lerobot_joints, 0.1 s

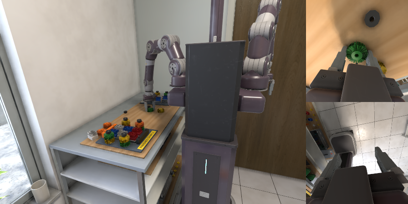R joints 20 10 21 130 0 19 -20, 306 -277 191, 0 0 -100, 0 -100 0, 94. L joints 57 30 52 83 -1 15 -16, 243 478 29, -1 0 -100, 65 -76 0, 54. Torso joints 781. Base. Camera -877 -32 494, 87 38 -31, 38 -92 -5
{"right_j1.pos": 19.8, "right_j2.pos": 10.3, "right_j3.pos": 20.7, "right_j4.pos": 129.9, "right_j5.pos": 0.0, "right_j6.pos": 19.3, "right_j7.pos": -19.9, "right_grip.pos": 100, "left_j1.pos": 57.5, "left_j2.pos": 30.5, "left_j3.pos": 52.3, "left_j4.pos": 82.9, "left_j5.pos": -1.4, "left_j6.pos": 14.7, "left_j7.pos": -15.9, "left_grip.pos": 57, "t1.pos": 781.0, "forward.pos": 0.0, "left.pos": 0.0, "turn_left.pos": 0.0}

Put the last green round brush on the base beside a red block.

{"right_j1.pos": 19.9, "right_j2.pos": 10.3, "right_j3.pos": 20.7, "right_j4.pos": 129.9, "right_j5.pos": 0.1, "right_j6.pos": 19.2, "right_j7.pos": -20.0, "right_grip.pos": 100, "left_j1.pos": 57.2, "left_j2.pos": 26.5, "left_j3.pos": 51.1, "left_j4.pos": 85.4, "left_j5.pos": -1.2, "left_j6.pos": 17.4, "left_j7.pos": -16.0, "left_grip.pos": 52, "t1.pos": 781.1, "forward.pos": -0.1, "left.pos": 0.0, "turn_left.pos": 0.0}
